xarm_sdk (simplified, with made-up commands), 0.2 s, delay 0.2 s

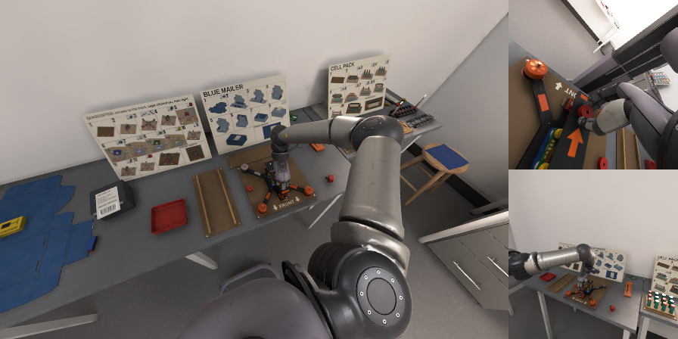R 392 -262 72, 0 0 -100, -96 28 0, 17, tips 13 21 104, 21 51 106, 5 50 105, -8 35 48. Base. Head -22 55. Camera 117 -29 665, 53 -21 -82, -38 -93 0
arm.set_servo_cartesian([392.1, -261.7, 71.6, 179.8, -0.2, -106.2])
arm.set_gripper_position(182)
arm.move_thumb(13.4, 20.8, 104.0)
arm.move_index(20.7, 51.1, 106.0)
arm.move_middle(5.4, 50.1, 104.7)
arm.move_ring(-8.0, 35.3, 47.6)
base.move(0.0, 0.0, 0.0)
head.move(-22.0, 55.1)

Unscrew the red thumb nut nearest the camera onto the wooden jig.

arm.set_servo_cartesian([393.2, -263.1, 71.7, 179.9, 0.0, -41.4])
arm.set_gripper_position(24)
arm.move_thumb(15.2, 37.0, 99.1)
arm.move_index(18.6, 39.5, 101.8)
arm.move_middle(5.2, 42.3, 101.6)
arm.move_ring(-9.0, 36.3, 46.7)
base.move(0.1, 0.1, 0.0)
